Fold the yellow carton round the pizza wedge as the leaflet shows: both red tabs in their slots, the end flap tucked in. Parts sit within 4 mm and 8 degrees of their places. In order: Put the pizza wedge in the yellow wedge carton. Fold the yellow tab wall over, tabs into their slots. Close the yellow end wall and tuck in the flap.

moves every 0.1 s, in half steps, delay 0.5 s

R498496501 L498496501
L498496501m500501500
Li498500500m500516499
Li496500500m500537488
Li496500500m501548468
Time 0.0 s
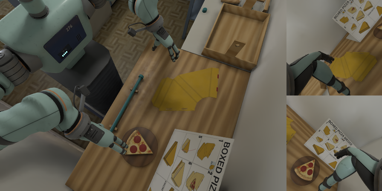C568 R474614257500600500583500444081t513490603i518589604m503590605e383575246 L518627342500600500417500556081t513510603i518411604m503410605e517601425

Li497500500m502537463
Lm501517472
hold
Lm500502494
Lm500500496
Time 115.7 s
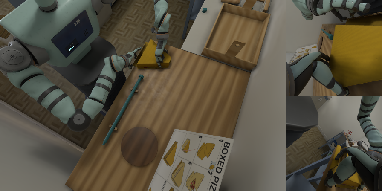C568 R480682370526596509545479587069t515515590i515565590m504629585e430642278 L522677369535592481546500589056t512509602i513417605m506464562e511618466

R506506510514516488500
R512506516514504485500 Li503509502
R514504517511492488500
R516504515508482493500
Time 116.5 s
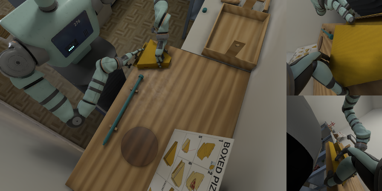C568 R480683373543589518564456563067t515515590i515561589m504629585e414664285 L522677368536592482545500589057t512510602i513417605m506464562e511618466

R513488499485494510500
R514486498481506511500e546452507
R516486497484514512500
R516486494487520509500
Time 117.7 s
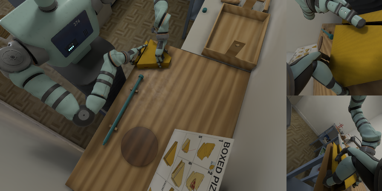C568 R486678374529595509560475576067t517514590i515560588m504629585e436639283 L522677368535592482545500589057t512510602i513417605m506464562e511618466

R504498499500496500500i500499500
Rt493502500
Ri500501500
Lt504497500
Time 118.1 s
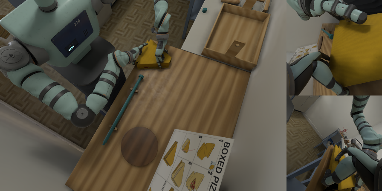C568 R488677374527595514546475585069t521514590i514563590m504629585e438631280 L522677368536592482545500589057t512510602i513417605m506464562e511618466

R504498499
hold
Lt504497501
Lt504496501
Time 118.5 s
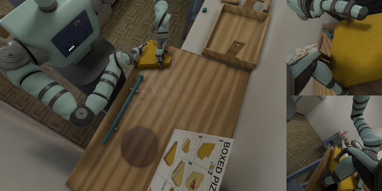C568 R488677374527595515545474585070t522513591i514563591m504629585e438631280 L522677368535592482545500589057t513510602i513417605m506464562e511618466

Lt504496502
hold
Lt504495502
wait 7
Lt504495501
Li504510502
hold
Lt504496500
hold
hold
Lt504497501
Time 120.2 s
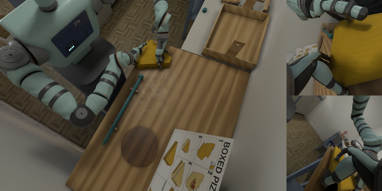C568 R488677374527595514545474585071t522513591i514563591m504629585e439631280 L522677368535592482545500589056t513509602i513418605m506464562e511618466

hold
Li504508502
Lt504496501
hold
Lt504495501
hold
hold
hold
hold
hold
Lt504495502
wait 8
Lt505494501
Lt505495501
hold
hold
hold
hold
Lt504496500
hold
Lt504497500
Lt504497501
hold
hold
Li505509502
Lt505495501
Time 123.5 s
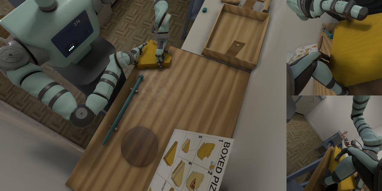C568 R488677374527595515545474585071t521513591i514564591m504629585e439631280 L522677368535592482545501589057t513510602i514417605m506464562e511618466

Lt504495501
hold
hold
Lt504495502i504509502
hold
hold
hold
Li503509502
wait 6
Lt505495501
hold
hold
hold
Lt504496500
R504498499494498502500
R506500500484502509500
R506502500479504510500
L494510502t504497501
hold
R505502496496498501500 Lt504496501
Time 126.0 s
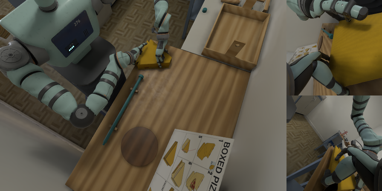C568 R488677374527595514546475585071t521513591i514564591m504629585e439630280 L522677368535592482545500589057t513510602i513417605m506464562e511618466

hold
Lt505495502
hold
hold
